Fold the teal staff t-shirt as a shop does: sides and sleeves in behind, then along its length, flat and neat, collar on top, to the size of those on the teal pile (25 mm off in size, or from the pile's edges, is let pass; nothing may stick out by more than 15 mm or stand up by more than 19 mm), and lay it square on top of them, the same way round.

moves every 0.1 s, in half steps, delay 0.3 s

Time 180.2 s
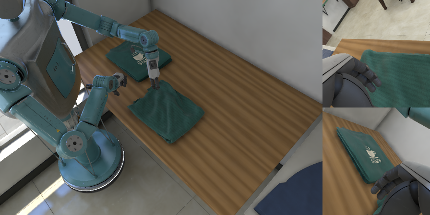C553 R438738455502599511538489592042t515519624i521575625m504575625e409700358 L479737465498599511474489596041t515481624i521425625m504425625e420697526

R514510495498536502500 L510512515498484498500
R516512494498538502500 L510512515498484498500
R516512494498538500500 L510514515498484498500
R516514494498538500500 L512512517496482498500
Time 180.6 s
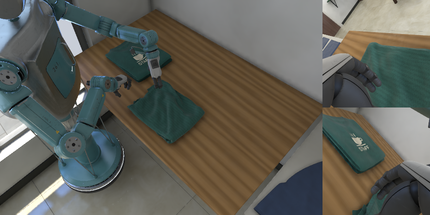C553 R441741454502600509562491578042t515519624i521575625m504575625e405704361 L481740468498600509462491592041t515481624i521425625m504425625e418698528

R518512494498538502500 L512512517498482498500
R518512494498538502500 L510514517498482498500
R516512494496538502500 L510514515498482498500
R516514494496538502500 L511514515498482498500
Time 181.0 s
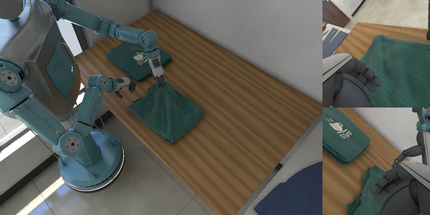C553 R444743453503600508579493561042t515519624i521575625m504575625e401710366 L483742471498600507452493588041t515481624i521425625m504425625e416700529

R516512496498538502500e495512531 L510512515498484498500
R518512496498536502500 L510512517498484498500
R516512494498536502500 L510512515498484498500
R516512494498536502500 L510514515498484500500
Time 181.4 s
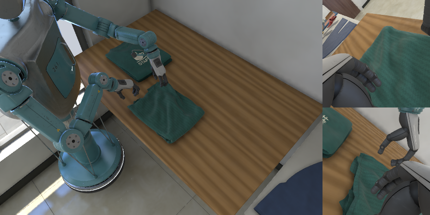C553 R447745452503600505593495537042t515519624i521575625m504575625e399713372 L485745474499600505442495581041t515481624i521425625m504425625e414702531

R514510495498534502500 L510512515498484500500
R516510496496532500500 L510510515498484498500
R514512497496532500500 L509510513498486498500
R514510497498530502500 L509510511498486498500
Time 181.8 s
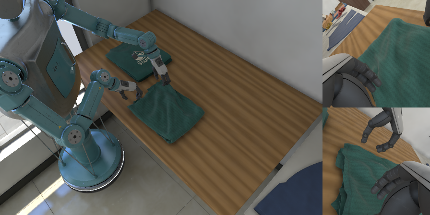C553 R451748451502600503600498509042t515519624i521575625m504575625e398715379 L487748478498600503431497573042t515481624i521425625m504425625e412703531

R512510495500528502500 L507510511498486498500
R512508495498528502500 L507510511498488498500
R512508497498526502500 L507508511498490498500
R512506499498522500500 L507508509498490500500
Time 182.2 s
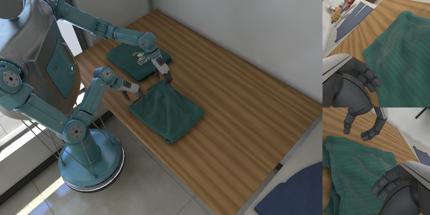C553 R454750450501600502600499490042t515519624i521575625m504575625e397716386 L489750480499600502425498566042t515481624i521425625m504425625e410705532

R510506497498522500500 L507508509500490500500
R508506495498520500500 L505508508500490500500
R506506497500516500500 L503506506500492498500
R504504500500510500500 L502504504
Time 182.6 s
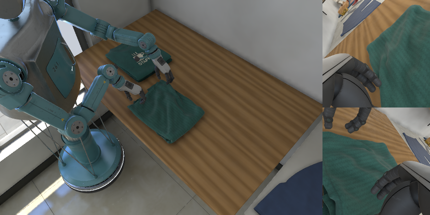C553 R456752449500600500596500471042t515519624i521575625m504575625e397717392 L491752482500600500420499560042t515481624i521425625m504425625e410705532

L502500502
hold
hold
hold
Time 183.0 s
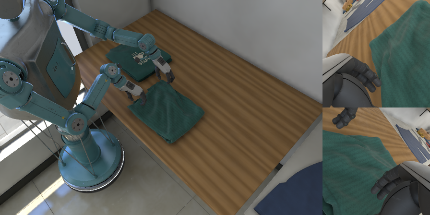C553 R457752449500600500594500465042t515519624i521575625m504575625e397717394 L491753483500600500418500558042t515481624i521425625m504425625e409706532

R498512502500502500500t500503500i500499500m500499500e502500500 L498510502t500499500m500501500
R494522505500506498500t501510499i500494499m500496499e499502506 L494522505498502498500t500492499i500504500m500503499
R494528505498508498500t500503500i500498500m500498500 L493528507t500498500i500501501m500502500
R493526507498508498500t501511498i500493499m500496499 L493528507498502498500t500494499i500503500m500502499
R493526507500508498500t499496500i500502500m500501500 L493528507t500503500i500499500m500500501
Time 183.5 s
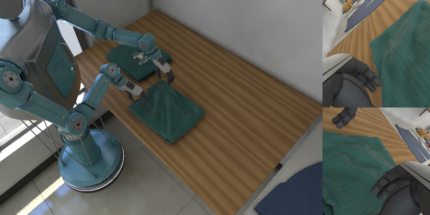C553 R456754449500600500593500464040t515520624i521575625m504575625e397717394 L491754483501600500418500558041t515481624i521425625m504425625e408707532

R493528509500508498500 L495528507498502498500
R493528507500510498500t499493501e495500513 L495528507m500499500
R493526507500508498500i500501501e501498508 L495526507500502498500
R496520504500506498500e506496501 L496520502500502498500
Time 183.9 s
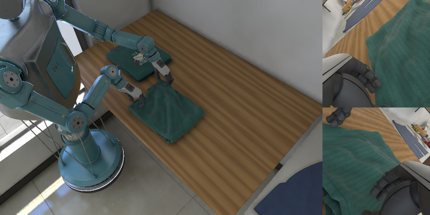C553 R455759450502600499591498459031t516526623i521571625m504572625e395718397 L489759484502600499419502559035t515477624i521427625m504427625e406708533

R500516502e508496499 L498516502
R502512500e506498497 L500514500
R500514500 L500514500
R500512500 L498514500t500497500i500502500m500501500
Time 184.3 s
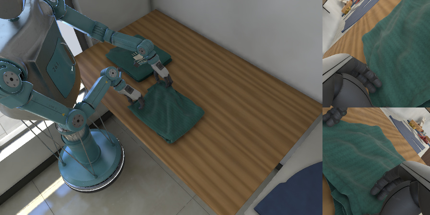C553 R454764451503600498589496454038t515520624i521573626m504573625e396717398 L489764485503600498420503560038t515480624i521426625m504426625e405709532

R498512500 L498514500t501491499i500505499m500503499
R500514500 L500512498t501486498i500509499m500504499
R500514500e506496497 L500512498t501489498i500507499m500504499
Re508496495 L500510500t500496500i500504500
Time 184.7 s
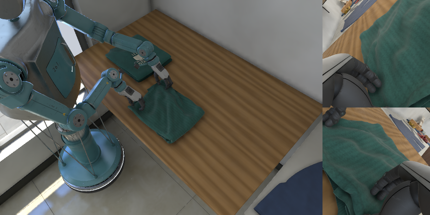C553 R454767451503600498589496454038t515520624i521573626m504573625e396717399 L488767485503600498420504560035t515477624i521428625m504427625e404709532

Rm500500501 Lt500501501m500502501
Ri500501499 Lt499503501i500501500m500501501
hold
Lm500501500
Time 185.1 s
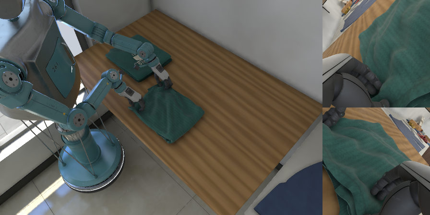C553 R454768451504600498589496454037t515521624i521573626m504573625e397716398 L489768485504600498420504560022t516469623i521432625m504431624e405709531

Rt501499500 Lt500502501i500500501
Ri501501501 Lt500502501
Rt501501501m500499501
Rt500504500i500497500m500496500 Lt501491498i500507499m500504500
Ri500496500m500495500 Lt502479493i500514496m500508498
Rt500505500i500496500m500495500 Lt503470488i500520493m500511497
Rt500505500i500496500m500495500 Li499518493m500510496
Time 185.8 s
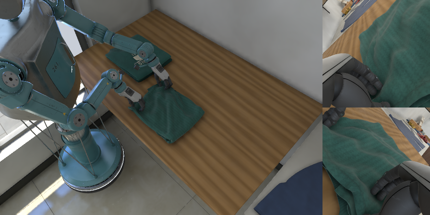C553 R454768451504600498589496454035t515522625i521572625m504572625e397716398 L489768485504600498420504560020t516469623i521434625m504434625e405709531

Ri500496500m500495500 Lt502484493i499514495m500507498
Rt500505500i500496500m500495500 Lt502484493
Rt500505500i500496500m500495500 Lt503483492i500516494m500504499
Rt500506500i500495500m501500500 Lt503482492i500517494m500505499
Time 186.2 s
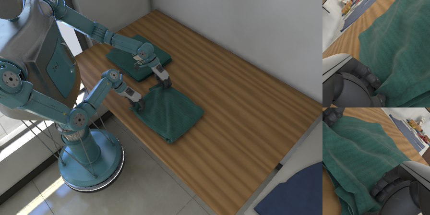C553 R454768451504600498589496454029t515525625i521569625m504568625e397716398 L489768485503600498420504560000t516456620i520441623m504443622e405710531

Rt500507500i500495500
Ri500494500m500501500 Lt502481491i499518493m501505499
Rt500508499i500493500 Lt502480490i498519492m501505498
Rt500508499i500498499 Lt502479490m501506498
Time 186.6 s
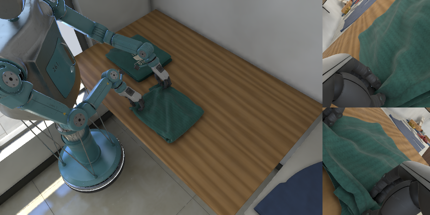C553 R454768451504600498589496454023t515528625i521566626m505568625e397716398 L489768485503600498420504560000t517456621i522441624m504445622e405709531

R498510498t500508499i500498499
Rt500507499
Rt500507499 Li502520492
Rt501505499i500495499m500499500
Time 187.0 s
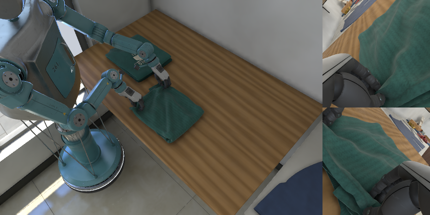C553 R454768451504600499589496454018t515533625i521565626m504568625e397716398 L489768485503600498420504560000t515456621i518441624m505446623e405709531

Rt502517494i499487496m500494498 Li500520492
Rt503528488i499480493m500490497 Lt502478489m500506497
Rt504531484i499478491m500489496
Rt503525487i499482493 Li498519492
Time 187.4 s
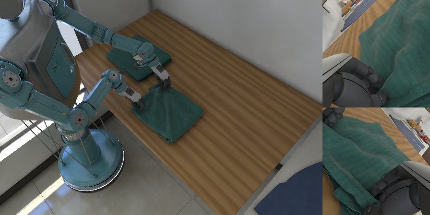C553 R454768452504600499589496454013t515537625i521563625m504567625e397716398 L489768485503600498420504560000t517457621i525443624m505446623e405709531

Lt504477489m500506498
hold
Ri499481492m501492497
Rt503524487 Lt503476488i496520491m500507497
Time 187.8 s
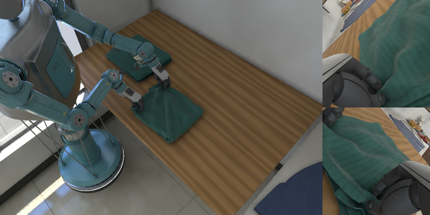C553 R454768451504600499589496454003t516544622i521560625m504564624e397716398 L489768485503600498420504560000t516457622i524443625m504446623e405709531

hold
hold
Lt504476488
Li500521491
hold
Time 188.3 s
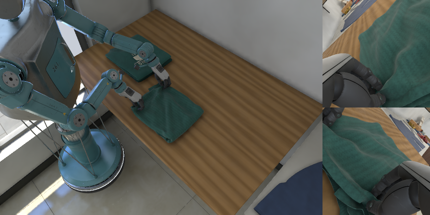C553 R454768451504600499589496454003t516544622i521560625m504563624e397716398 L489768485503600498420504560000t514457622i520443625m503447623e405709531

hold
Lt504475488m501507497
hold
hold
Li497521490
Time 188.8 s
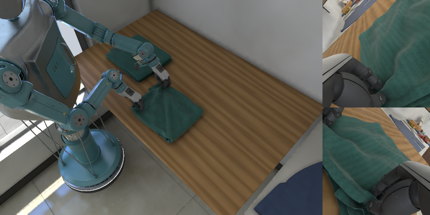C553 R454768451504600499589496454003t516544622i521560625m504563624e397716398 L489768485504600498420504560000t516457622i523443625m504447624e405709531

Lt503475487m501508496
hold
hold
Li500522490
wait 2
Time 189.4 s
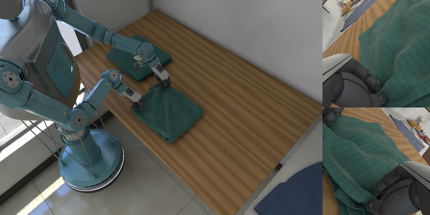C553 R454768451504600499589496454003t516544622i521560625m504563624e397716398 L489768485503600497420504560000t514456622i519443625m504448624e405709531

hold
Lt503474487
hold
R498504498 L496504500
R498500498 L498500500
R500492498500500504500 L498492500
R500484498 L500484498502500504500
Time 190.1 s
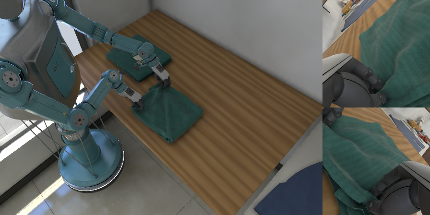C553 R454768451504600498589496454002t516544622i521560625m504563624e397716398 L489768485503600498420504560000t516456622i523443625m504447624e405709531

R502478498t503524487 L500478498
R502478498500500502500m500493498 L502474498
R502476498502500502500 L502476500502500502500
R502476498502500504500 L502476500
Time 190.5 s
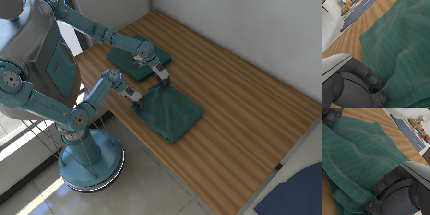C553 R454765451502600499589497454002t516544622i521560625m504562623e397716398 L488765485502600499420502560000t516456623i523443625m504447624e405709532

R502478498t503525487i499480492 L502478498
R502482500 L502482500500502502500
R500488500 L502488500
hold
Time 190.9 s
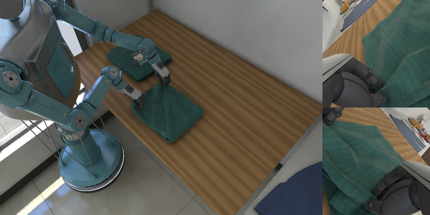C553 R455761451501600500589500454002t516544622i521560625m504561624e398716397 L489761485501600500420501560000t516456623i523443625m504447624e406708533

hold
hold
hold
hold
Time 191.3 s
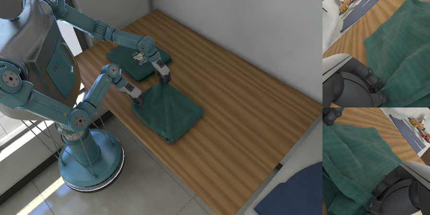C553 R455759451500600500589500454002t516544623i519560625m504561624e399716397 L489759485500600500421500561000t516456623i523443625m504447624e407707533

hold
R502486500498500498500 L500486498498500498500
R504472498498500496500 L502470498495500494500
R506460497497500494500 L504460496495500492500
R507458493497500492500e518490494 L505458493495500492500
R511454493495500492500 L507456491493500493500
R511452491495500492500 L509452491493500491500
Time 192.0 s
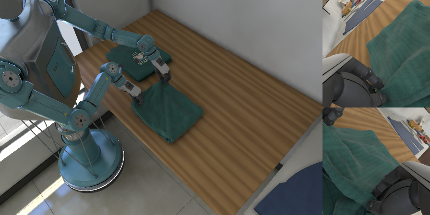C553 R455754450503600499589497454002t516544623i519560625m504561624e400715397 L490754484503600498421504561000t516456622i523443626m504447624e406707534

R513448491495500492500 L511448489493500489500
R513446487495500490500 L513446489491500489500
R517444484495500488500 L517444484491500489500
R518444480493500489500 L518442482491500489500
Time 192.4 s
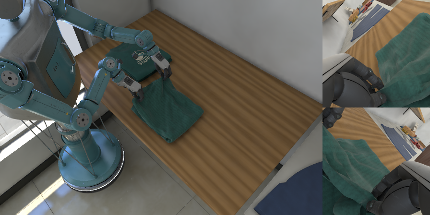C553 R458744448508600496589490455002t516544623i519560625m504561624e403713396 L492744482510599493421512560000t516456622i523443626m504447624e406706536

R522440478493500489500 L522440478489500487500
R524440474493500489500 L524440476489500487500
R527440471493500487500 L527440471489500485500
R531442469493500487500e519486486 L531440467490500485500
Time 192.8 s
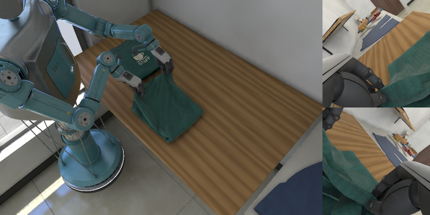C553 R462732444517598491588481455002t516544622i519560625m504561624e407710394 L496732478518597486422523559000t516456622i523443626m504447624e408705535

R535444464493500487500e517486484 L533444465489500485500
R535446464493500487500 L535446464489500485500
R539448462495500488500 L537450462489500485500
R540450458495500488500m500493497 L540452460489500485500
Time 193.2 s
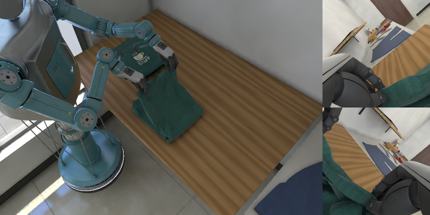C553 R468719438526596487585471457001t516544622i519560625m504561624e412707391 L502719471528594479425535557000t516456622i523443626m504447624e412703531

R542454456495500488500 L544456456489500485500
R544458454493500489500 L544458454489500485500
R544466456493500489500m501493497 L544466454489500485500e530472473
R544472456495500488500 L544474456490500485500e528470477
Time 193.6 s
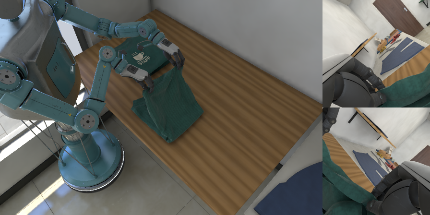C553 R477709429534593483583462458001t516544622i519560625m504561624e416702385 L511709463537588471430547553000t516456622i523443626m504447624e418700525

R544478456495500490500 L544480458491500487500e525474469
R544480454495500492500 L542484456489500487500e522476460
R544484456497500492500 L542488456491500487500
R542488458497500492500 L540490458491500487500
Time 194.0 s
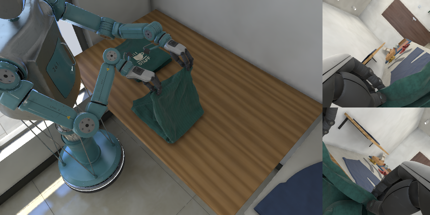C553 R486703420540589479580455460001t516544622i519560625m504561624e418699379 L520703453546582465435558550000t516456622i523443626m504447624e423694518

R538492460497500492500 L538494460491500489500
R537496462495500492500 L537498462493500489500
R533500467497500494500e502490476 L533504467493500491500
R529504471497500494500 L527510471495500492500
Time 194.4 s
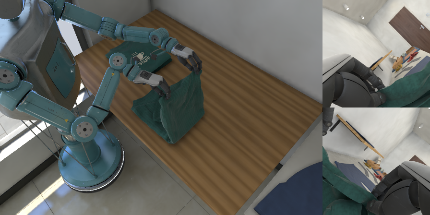C553 R496700410545586477577449461001t516545622i519560625m504561624e418696373 L530701443553574459441567545000t516456622i523443626m504447624e428688509

R522506476 L524512480
R516506482498500496500 L523508488498498496500
R515506485 L517508490
R509506489 L505510487500500498500e506454459
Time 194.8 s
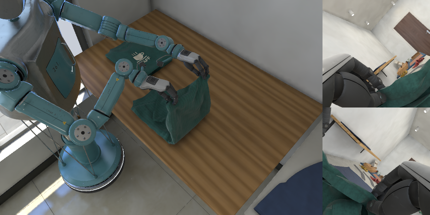C553 R502700404548584475575446462001t516545622i519560625m504561624e419695369 L536702438556571457444571543000t516456622i523443626m504447624e431680499

L499506488e504474480
R500500500 Le501492494
hold
hold
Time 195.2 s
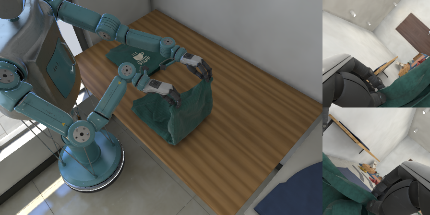C553 R504701402548584475575446462001t516545622i519560625m504561624e418695368 L537703436557570457444572542000t516456622i523443626m504447624e432672491

L500500500
hold
R500500500
hold
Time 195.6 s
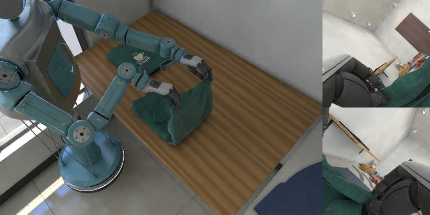C553 R504701402548584475575446462001t516545622i519560625m504561624e418695368 L537703436557570457444572542000t516456622i523443626m504447624e432672491

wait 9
Le499496494
hold
R496498502 L504500516500498500500e496516502
R491496511502500502500 L503496530504498502500e488552517
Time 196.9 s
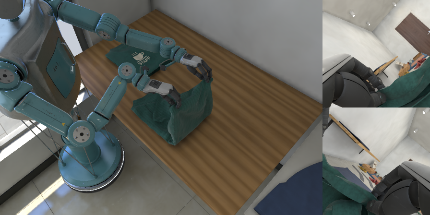C553 R504701402548584475575446462001t516545622i519560625m504561624e418695368 L538703436557570457445572542000t516456622i523443626m504447624e432672490

R484494520502500504500 L486494519505500506500e479574532
R478492524503500506500 L471496509505502510500e482566544
R472492527503500506500 L467496511505502510500e487548550
R471496529503500508500 L468498523507502511500e489536551
